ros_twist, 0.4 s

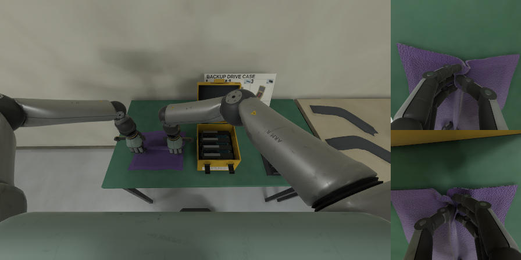R 500 105 821, 2 -1 -100, -100 0 -2, 4, tips 0 -11 145, 23 3 147, 0 10 148, -23 3 146. L 501 309 830, 0 0 -100, 100 0 0, 2, tips 0 10 145, 23 2 145, 0 -10 147, -23 -2 145. Base. Head 0 55. Camera 128 3 1553, 57 0 -82, 0 -100 0

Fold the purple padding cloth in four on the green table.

right_twist: {linear: {x: 0.007, y: 0.002, z: 0.045}, angular: {x: 0.00, y: 0.00, z: 0.00}}
right_gripper: {position: 0.000}
right_thumb: {thumb_x: 0.000, thumb_y: 0.000, thumb_z: 0.000}
right_index: {index_x: 0.000, index_y: 0.000, index_z: 0.000}
right_middle: {middle_x: 0.000, middle_y: 0.000, middle_z: 0.000}
right_ring: {ring_x: 0.000, ring_y: 0.000, ring_z: 0.000}
left_twist: {linear: {x: 0.008, y: -0.003, z: 0.032}, angular: {x: 0.00, y: 0.00, z: 0.00}}
left_gripper: {position: 0.000}
left_thumb: {thumb_x: 0.000, thumb_y: 0.000, thumb_z: 0.000}
left_index: {index_x: 0.000, index_y: 0.000, index_z: 0.000}
left_middle: {middle_x: 0.000, middle_y: 0.000, middle_z: 0.000}
left_ring: {ring_x: 0.000, ring_y: 0.000, ring_z: 0.000}
cmd_vel: {linear: {x: 0.000, y: 0.000}, angular: {z: 0.000}}
head: {pan: 0.00, tilt: 0.00}
